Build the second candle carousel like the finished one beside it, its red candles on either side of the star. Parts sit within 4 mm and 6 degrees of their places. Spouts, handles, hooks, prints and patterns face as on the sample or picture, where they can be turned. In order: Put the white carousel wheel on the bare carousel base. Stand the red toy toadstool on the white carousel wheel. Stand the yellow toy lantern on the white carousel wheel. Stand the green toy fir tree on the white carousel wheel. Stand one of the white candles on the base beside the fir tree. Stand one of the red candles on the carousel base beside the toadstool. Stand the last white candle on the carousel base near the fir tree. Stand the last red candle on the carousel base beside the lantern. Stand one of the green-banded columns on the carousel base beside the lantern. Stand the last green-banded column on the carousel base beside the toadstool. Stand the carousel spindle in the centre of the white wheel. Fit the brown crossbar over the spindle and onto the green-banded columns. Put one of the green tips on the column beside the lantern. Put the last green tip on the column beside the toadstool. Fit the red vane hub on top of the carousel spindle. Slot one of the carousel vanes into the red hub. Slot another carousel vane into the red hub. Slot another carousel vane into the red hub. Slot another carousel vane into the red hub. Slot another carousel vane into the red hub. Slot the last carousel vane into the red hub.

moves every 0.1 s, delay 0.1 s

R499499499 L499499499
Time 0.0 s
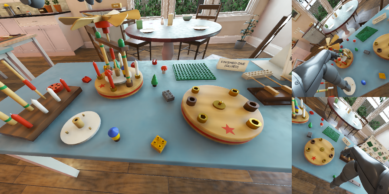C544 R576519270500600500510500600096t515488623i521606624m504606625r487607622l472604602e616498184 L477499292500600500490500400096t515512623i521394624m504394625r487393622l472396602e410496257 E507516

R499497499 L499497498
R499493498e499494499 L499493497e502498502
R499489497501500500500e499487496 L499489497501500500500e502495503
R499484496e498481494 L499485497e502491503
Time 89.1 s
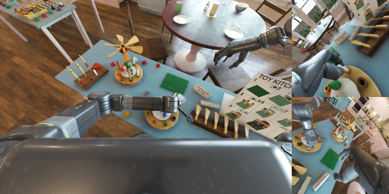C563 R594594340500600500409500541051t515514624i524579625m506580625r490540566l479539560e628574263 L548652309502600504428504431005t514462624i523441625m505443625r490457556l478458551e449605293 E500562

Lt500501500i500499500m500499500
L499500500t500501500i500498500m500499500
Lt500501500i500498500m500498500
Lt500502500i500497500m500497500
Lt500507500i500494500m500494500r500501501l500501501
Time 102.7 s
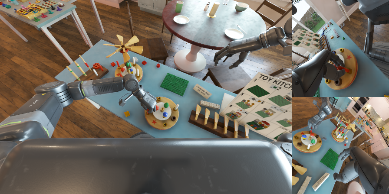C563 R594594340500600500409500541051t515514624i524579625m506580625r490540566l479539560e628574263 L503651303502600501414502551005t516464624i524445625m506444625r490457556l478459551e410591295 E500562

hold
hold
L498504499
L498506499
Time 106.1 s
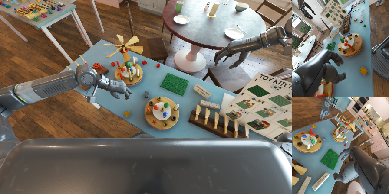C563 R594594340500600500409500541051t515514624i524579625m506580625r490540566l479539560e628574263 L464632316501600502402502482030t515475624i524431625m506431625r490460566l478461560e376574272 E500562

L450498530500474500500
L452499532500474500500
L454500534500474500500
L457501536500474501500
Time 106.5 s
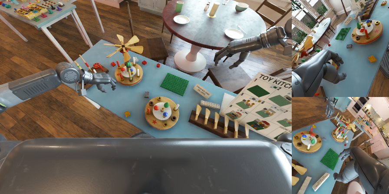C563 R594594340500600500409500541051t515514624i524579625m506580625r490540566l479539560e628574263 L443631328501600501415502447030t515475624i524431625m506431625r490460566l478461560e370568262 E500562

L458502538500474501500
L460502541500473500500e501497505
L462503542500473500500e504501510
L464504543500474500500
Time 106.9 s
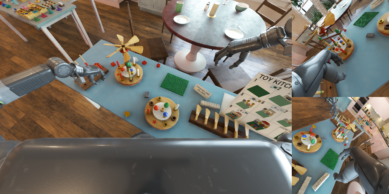C563 R594594340500600500409500541051t515514624i524579625m506580625r490540566l479539560e628574263 L426632345500600501442501419030t515475624i524431625m506431625r490460566l478461560e369567261 E500562

L466505545500474500500
L468506547500474501500
L470507547501474501500
L471511547501473501500
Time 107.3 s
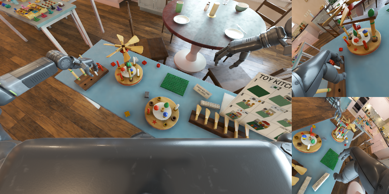C563 R594594340500600500409500541051t515514624i524579625m506580625r490540566l479539560e629574263 L411635364500600500476500403030t515475624i524431625m506431625r490460566l478461560e373570268 E500562

L473513546500474500500
L477516541500477500500
L482518535501480501500
L490519521501485501500
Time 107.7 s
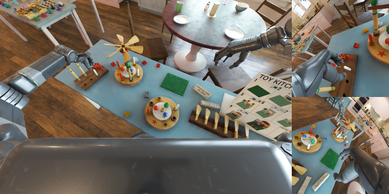C563 R594594340500600500409500541051t515514624i524579625m506580625r490540566l479539560e628574263 L400641381501600500511500401030t515475624i524431625m506431625r490460566l478461560e383576281 E500562

L496516509501491501500
L499511502
L500506500
L501502499500500500500
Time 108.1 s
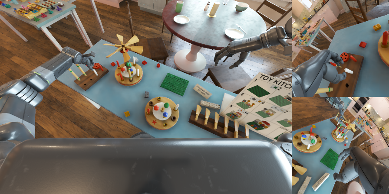C563 R594594340500600500409500541051t515514624i524579625m506580625r490540566l479539560e628574263 L398647386500600501523501403030t515475624i524431625m506431625r490460566l478461560e389580286 E500562

L500500499
hold
hold
hold
L500499499
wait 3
L500509498e503501502
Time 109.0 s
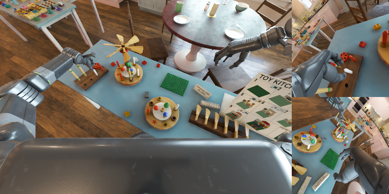C563 R594594340500600500409500541051t515514624i524579625m506580625r490540566l479539560e628574263 L398648386500600501523501403030t515475624i524431625m506431625r490460566l478461560e390580286 E500562

L500519498e506505503
L500524498
L500523499t500497500i500503500m500502500
L500515499t500495500i500505500m500504500
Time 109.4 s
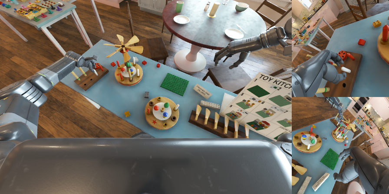C563 R594594340500600500409500541051t515514624i524579625m506580625r490540566l479539560e628574263 L398655385500600500523500403030t515475624i524431625m506431625r490460566l478461560e392582287 E500562

L500507499t499495500i500505500m500504500
L500502499t499495500i500505500m500505500
Lt500496500i500505500m500505500
Lt500496500i500505500m500505500
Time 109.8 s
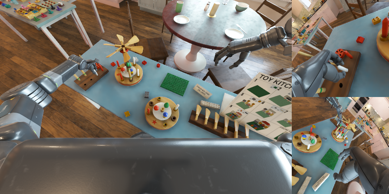C563 R594594340500600500409500541051t515514624i524579625m506580625r490540566l479539560e628574263 L398659385500600500523500403019t515470624i524437625m506436625r490460566l478461560e394584288 E500562

Lt500495500i500506500m500505500
Lt500495500i500506500m500505500
Lt500495500i500506500m500505500
Lt500497499i499502499m500501499
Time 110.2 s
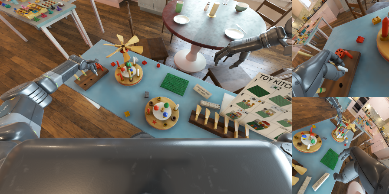C563 R594594340500600500409500541051t515514624i524579625m506580625r490540566l479539560e628574263 L398659385500600501523501403008t515465625i524443626m506441625r490460566l478461560e394584288 E500562

Lt501491497i499503498m500502498r500500499l501500499
L499497499t501486495i498505497m500505497r500500497l501500497
L499487499t502485494i498507497m500506497
L501476498t501486495i498508497m500507497r500500497l501500497
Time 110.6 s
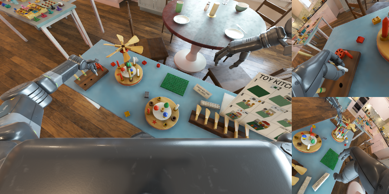C563 R594594340500600500409500541051t515514624i524579625m506580625r490540566l479539560e628574263 L398659385500600500523500403006t515464624i524444625m506442625r490460565l479461558e394584288 E500562

L506469492500501500500r500500497
L513467483500503500500t501487496l500500498
L523470473500505500500r500500497l500500498
L531476464499506500500
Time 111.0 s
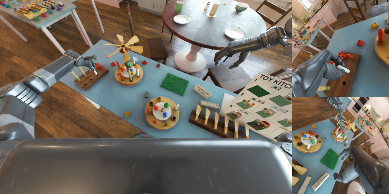C563 R594594340500600500409500541051t515514624i524579625m506580625r490540566l479539560e628574263 L401648382500600501521501402005t515463624i524444625m506442625r490460561l479461555e387580283 E500562

L536482460499506500500r500499497l500499498e481490481
L538484460500506499500
L540488461499505499500
L542491462499505500500r500499499l500499499
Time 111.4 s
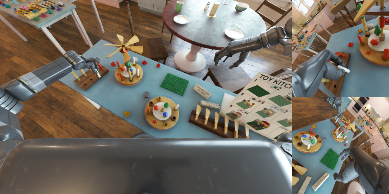C563 R594594340500600500409500541051t515514624i524579625m506580625r490540566l479539560e628574263 L415639368500600501513501401005t515463624i524444625m506442625r490460558l479460553e379576275 E500562

L544492464499506500500
L544493466500506499500
L547494467500506499500r499499499l500499499
L548495470499506500500e510508510
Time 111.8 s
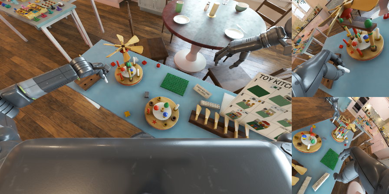C563 R594594340500600500409500541051t515514624i524579625m506580625r490540566l479539560e628574263 L433636353500600501505501400005t515463624i524444625m506442625r490459557l478459552e378577272 E500562

L549496473499505500500e515510515
L551497475500505500500e519513517
L552498477500506500500
L551499480499506500500
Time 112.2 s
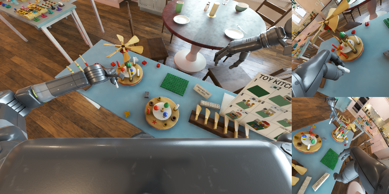C563 R594594340500600500409500541051t515514624i524579625m506580625r490540566l479539560e628574263 L454635341500600501497501400005t515463624i524444625m506442625r490458556l478458551e383582278 E500562

L552500482499506500500
L554501483500506499500
L554501486500505499500e540516523
L555502488500505500500e544514523
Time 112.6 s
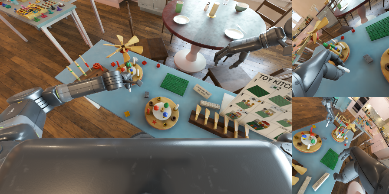C563 R594594340500600500409500541051t515514624i524579625m506580625r490540566l479539560e628574263 L476635334500600501489501401005t515463624i524444625m506442625r490458556l478458551e397590286 E500562

L554503491500506500500e547512521
L555504492500506500500e548511516
L554507494500506500500e549510513
L553509494500505500500e548509510
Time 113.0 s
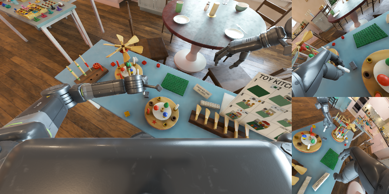C563 R594594340500600500409500541051t515514624i524579625m506580625r490540566l479539560e628574263 L499636330500600500481500402005t515463624i524444625m506442625r490458556l478458551e415595295 E500562

L546512496501505499500e542508506
L539514497501504499500e535507502
L524516498500503499500
L510514498500502500500
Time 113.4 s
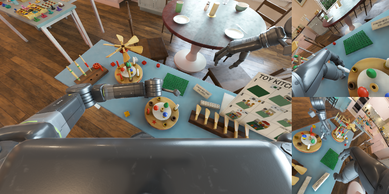C563 R594594340500600500409500541051t515514624i524579625m506580625r490540566l479539560e628574263 L519641329500600501474501403005t515463624i524444625m506442625r490458556l478458551e433599298 E500562

L502510499
L500505499
hold
L499500499
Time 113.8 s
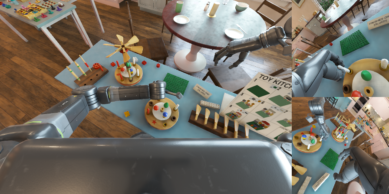C563 R594594340500600500409500541051t515514624i524579625m506580625r490540566l479539560e628574263 L522646329500600500472500404005t515463624i524444625m506442625r490458556l478458551e436600297 E500562

hold
hold
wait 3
L498499500
hold
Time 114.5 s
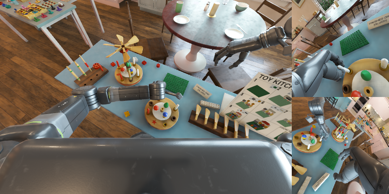C563 R594594340500600500409500541051t515514624i524579625m506580625r490540566l479539560e628574263 L522647328500600501472500404005t515463624i524444625m506442625r490458556l478458551e436601297 E500562

hold
hold
Lt502487496i499507498m499508497r500499499
hold
hold
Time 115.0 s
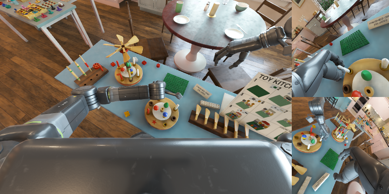C563 R594594340500600500409500541051t515514624i524579625m506580625r490540566l479539560e628574263 L522647329500600501472500404005t515463624i524444625m506442625r490458556l478458551e435601297 E500562

hold
L500499498501500499500
L501500497503500499500
L500502498
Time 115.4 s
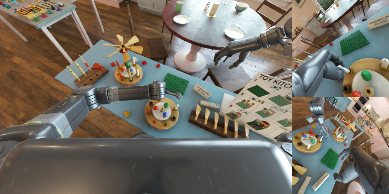C563 R594594340500600500409500541051t515514624i524579625m506580625r490540566l479539560e628574263 L522647329500600501473501404005t516463624i524445626m505443625r490457556l478458551e435601296 E500562

L499502499
L499503499
L499503499
L499503499
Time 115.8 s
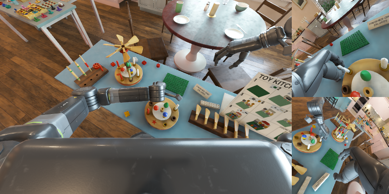C563 R594594340500600500409500541051t515514624i524579625m506580625r490540566l479539560e628574263 L522648328500600503472503404005t516463624i524445626m505443625r490457556l478458551e435602296 E500562

L499503499
L499504499
L498504499
L498504499
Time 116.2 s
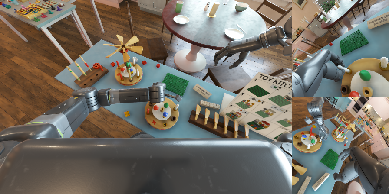C563 R594594340500600500409500541051t515514624i524579625m506580625r490540566l479539560e628574263 L522649328501600503473503404005t516463624i524445626m505443625r490457556l478458551e435602295 E500562

hold
L499502500
hold
Lt500487495m500506497
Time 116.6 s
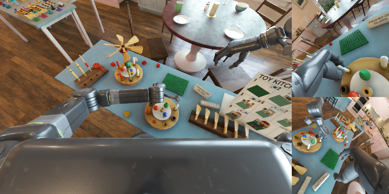C563 R594594340500600500409500541051t515514624i524579625m506580625r490540566l479539560e628574263 L522651328501600503472503404005t516463624i524445626m505443625r490457556l478458551e435603295 E500562

hold
hold
L499502499
L499505499
L499506499
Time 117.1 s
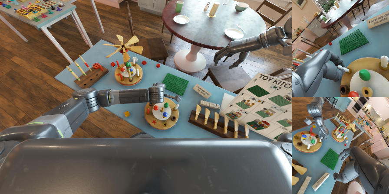C563 R594594340500600500409500541051t515514624i524579625m506580625r490540566l479539560e628574263 L522651328501600503473503404005t515463624i524445625m505442625r490457556l478458551e435603295 E500562

L499506499
hold
L498503499
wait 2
L499501499t500494498i499503499m500504499
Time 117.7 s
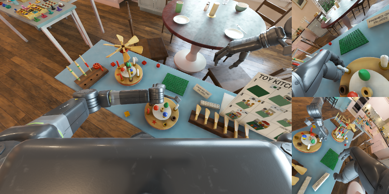C563 R594594340500600500409500541051t515514624i524579625m506580625r490540566l479539560e628574263 L522652329501600503473504404004t515463624i524445625m505442625r490457556l478458551e435603294 E500562

L499499499t500499500i500500501m500501500
Lt500501500i500499500m500499500
Lt500501500i500499500m500498500
Lt500502499i500498499m500498499
Lt500502500i500497500m500497500
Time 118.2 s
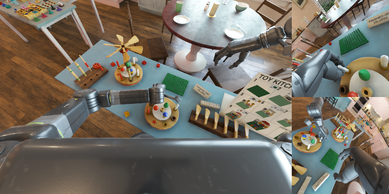C563 R594594340500600500409500541051t515514624i524579625m506580625r490540566l479539560e628574263 L522652328501600503473503404008t515465624i525444626m505441625r490457556l478458551e435603294 E500562

Lt500509500i500488499m500490500r500501504l501502502
Lt500509500i500485499m501489500l500501503
Lt500507500i499490499m501494500r500502507l501502506
Li499497500l500500504
